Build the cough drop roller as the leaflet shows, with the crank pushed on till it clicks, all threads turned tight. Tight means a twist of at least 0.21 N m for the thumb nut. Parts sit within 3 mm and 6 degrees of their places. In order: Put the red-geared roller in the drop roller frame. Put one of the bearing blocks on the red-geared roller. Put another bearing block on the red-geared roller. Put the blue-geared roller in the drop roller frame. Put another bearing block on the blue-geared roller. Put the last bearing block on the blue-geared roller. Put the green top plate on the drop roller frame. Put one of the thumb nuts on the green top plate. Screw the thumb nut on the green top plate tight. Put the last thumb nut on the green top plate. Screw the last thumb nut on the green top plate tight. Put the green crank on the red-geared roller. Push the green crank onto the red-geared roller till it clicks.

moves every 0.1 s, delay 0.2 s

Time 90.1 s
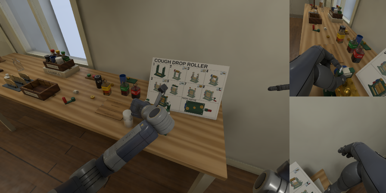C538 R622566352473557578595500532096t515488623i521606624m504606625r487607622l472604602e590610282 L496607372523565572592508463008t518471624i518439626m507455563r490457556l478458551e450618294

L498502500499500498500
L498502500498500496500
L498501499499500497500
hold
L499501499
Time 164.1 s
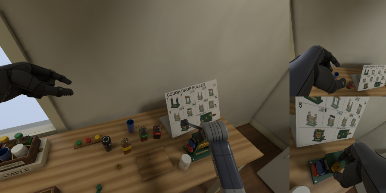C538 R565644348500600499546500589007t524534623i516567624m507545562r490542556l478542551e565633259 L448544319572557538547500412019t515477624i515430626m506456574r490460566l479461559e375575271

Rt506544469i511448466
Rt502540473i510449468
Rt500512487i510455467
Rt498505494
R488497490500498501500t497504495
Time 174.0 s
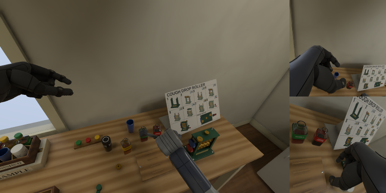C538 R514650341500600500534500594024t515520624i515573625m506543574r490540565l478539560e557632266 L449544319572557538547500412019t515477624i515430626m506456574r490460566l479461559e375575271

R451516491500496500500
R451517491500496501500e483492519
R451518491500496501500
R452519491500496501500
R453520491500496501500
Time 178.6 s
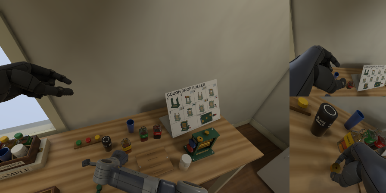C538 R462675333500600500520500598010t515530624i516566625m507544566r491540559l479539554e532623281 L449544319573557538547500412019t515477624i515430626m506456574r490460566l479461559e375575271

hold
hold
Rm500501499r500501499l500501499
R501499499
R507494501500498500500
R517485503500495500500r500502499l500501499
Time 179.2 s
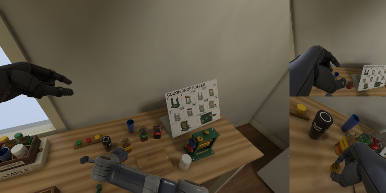C538 R462673333500600500520500598010t515530624i516566625m507544563r490541557l478541552e532623281 L449544319573557538547500412019t515477624i515430626m506456574r490460566l479461559e375575271

R528476505500492500500
R535470508500489500500
R539466509500488500500
R540465509500488500500e531505493
R540465509500488500500e528503495
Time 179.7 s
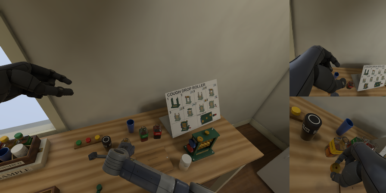C538 R477659337500600500504500600010t515530624i516566625m507545563r490543556l478542551e546627278 L449544319573557538547500412019t515477624i515430626m506456574r490460566l479461559e375575271

R539466509500488500500e524502496
R539466509500488500500e521500498
R540465509500487499500e520497501
R541467510500487499500e520495503
R543469510500488500500e521494504
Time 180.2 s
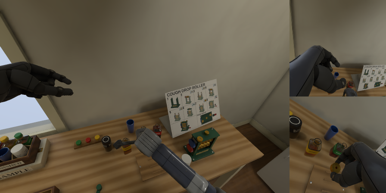C538 R496642342500600500483500599010t515530624i516566625m507545563r490543556l478542551e559628276 L449544319573557538547500412019t515477624i515430626m506456574r490460566l479461559e375575271

R545474511500487500500
R548481511500487500500
R550488512500487500500
R551494512500487500500
R552498512500488499500
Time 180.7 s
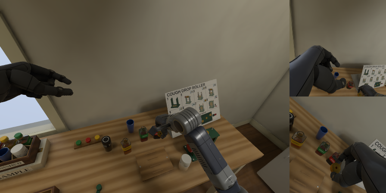C538 R521628348500600500460500591010t515530624i516566625m507545563r490543556l478542551e571625276 L449544319573557538547500412019t515477624i515430626m506456574r490460566l479461559e375575270

R552499512500488499500
R551499513500488500500
R551500513501488500500e522486503
R552500512501487500500t502519494
R552499512500487500500
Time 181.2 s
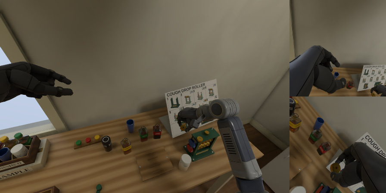C538 R549628355500600500439500579010t515530624i516566625m507545563r490543556l478542551e582620275 L448544319572557538547500412019t515477624i515430626m506456574r490460566l479461559e375575270

R551499512500488499500
R551499512501488499500
R550501512501488500500
R547503511500488500500
R535510508500490499500
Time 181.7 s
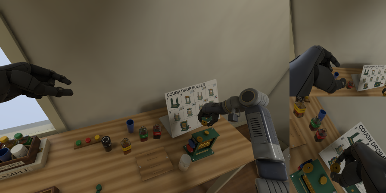C538 R580628364500600501421499561010t515530624i516566625m507545563r490543556l478542551e592608281 L448544319572557538547500412019t515477624i515430626m506456574r490460566l479461559e375575270

R516518503501494499500
R503518499500497499500
R499509498
hold
R499499499501500500500
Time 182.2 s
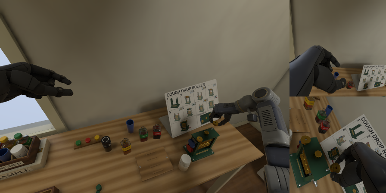C538 R590635366500600501415500552010t515530624i516566625m507545563r490543556l478542551e594604284 L448544319572557538547500412019t515477624i515430626m506456574r490460566l479461559e375575270

R500499499
R500500499500500500500
hold
hold
hold
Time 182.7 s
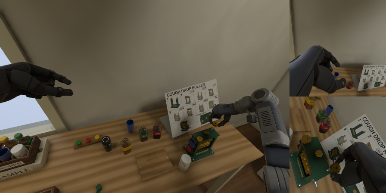C538 R589635366500600501415500552010t515530624i516566625m507545563r490543556l478542551e594604284 L448544319572557538547500412019t515477624i515430626m506456574r490460566l479461559e375575270

hold
R499499498
hold
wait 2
R500502499
R500506499499500500500
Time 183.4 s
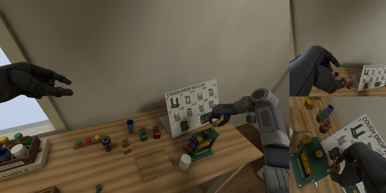C538 R589635366500600501415500552010t515530624i516566625m507545563r490543556l478542551e594604284 L448544319572557538547500412019t515477624i515430626m506456574r490460566l479461559e375575270

R499508499
R499507499
R499505499500500501500
R500501499
R500499499500500500500
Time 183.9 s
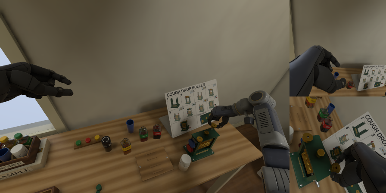C538 R589639366500600500414500552010t515530624i516566625m507545563r490543556l478542551e593605284 L448544319572557538547500412019t515477624i515430626m506456574r490460566l479461559e375575270

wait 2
R500499498
R500500498
R500501498
R500502499
R500502499
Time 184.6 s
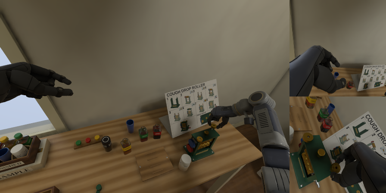C538 R589639366500600500414500552010t515530624i516566625m507545563r490543556l478542551e593605284 L448544319572557538547500412019t515477624i515430626m506456574r490460566l479461559e375575270

R499502499
R500502499
R500502498
hold
hold
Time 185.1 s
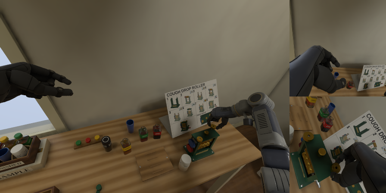C538 R589641366500600500414500552010t515530624i516566625m507545563r490543556l478542551e593606284 L448544319572557538547500412019t515477624i515430626m506456574r490460566l479461559e375575270

hold
R500501499
R500503499
R500503499
R500502498500501500500
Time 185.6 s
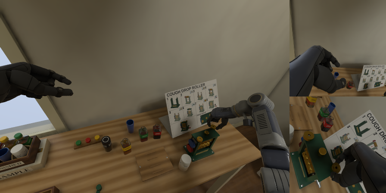C538 R589642366500600500414500552010t515530624i516566625m507545563r490543556l478542551e592606284 L448544319572557538547500412019t515477624i515430626m506456574r490460566l479461559e375575270

R500501498500509500500
R500500498500520500500e499515484
R500500498500533500500
R500500498500542500500
R500500498500546500500
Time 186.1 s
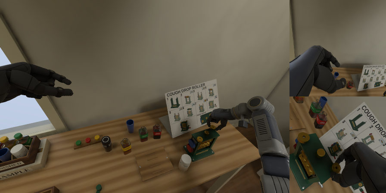C538 R589642366500600500440500580010t515530624i516566625m507545563r490543556l478542551e591612277 L448544319572557538547500412019t515477624i515430626m506456574r490460566l479461559e375575270

R500500498500548500500
R500500498500548500500
R500500498500544499500t503518494
R500500498500527499500
R500500498500509500500
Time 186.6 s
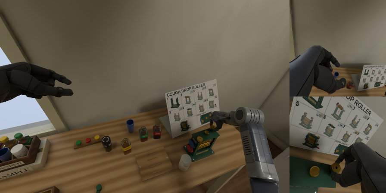C538 R589642365500600500519499598010t515531624i516566625m507545563r490543556l478542551e581624269 L449544319572557538547500412019t515477624i515430626m506456574r490460566l479461559e375575270

hold
hold
R500500499499500500500t501509497i501490497
Rt499500500i500499500
Rt500499500i500501500
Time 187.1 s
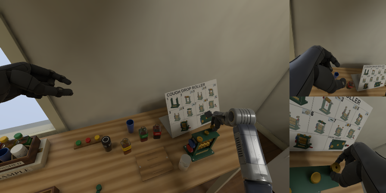C538 R589642365500600500523500597010t516530624i516566625m507545563r490543556l478542551e580624269 L448544319572557538547500412019t515477624i515430626m506456574r490460566l479461559e375575270

Rt500498500i500502500
Rt500497500i500503500
Rt500494500i500504500m500499503r500499502l500499501
Ri500504500m500500506r500496503l501498505
Ri500501500m500500506r500498506l500499504
Rm500500506r500499504l501498504
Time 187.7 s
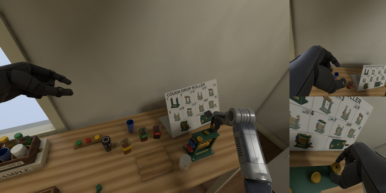C538 R589643365500600500523500597019t516524624i516572626m507544566r490541557l478541552e580624269 L448544319572557538547500412019t515477624i515430626m506456574r490460566l479461559e375575270

Rm500499505r500500503l501499504
Rm500499504r500500502l501499504
Rr500500502
Rr500500502
Rr500500502l500500501
